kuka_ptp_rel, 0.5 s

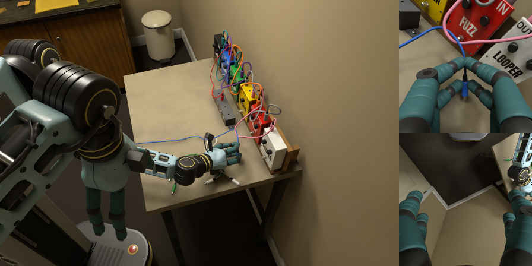R joints 123 21 -92 92 121 -98 -18, 411 -32 445, 0 0 -100, 0 100 0, 112, tips 19 -66 131, 19 66 131, -19 66 131, -19 -66 131. L joints 5 -6 2 77 104 49 25, 555 372 51, 60 73 -34, 77 -40 50, 0, tips 19 4 131, 19 -6 132, -19 -11 131, -19 10 131. Torso joints 757. Base. Camera 601 -224 888, -17 60 -78, 97 23 -4

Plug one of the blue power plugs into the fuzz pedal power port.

R: PTP_REL {A1 -0.05, A2 -0.04, A3 -0.04, A4 -0.06, A5 -0.04, A6 0.03, A7 -0.05}
L: PTP_REL {A1 -7.21, A2 6.41, A3 -2.10, A4 15.65, A5 1.35, A6 -4.80, A7 -15.93}
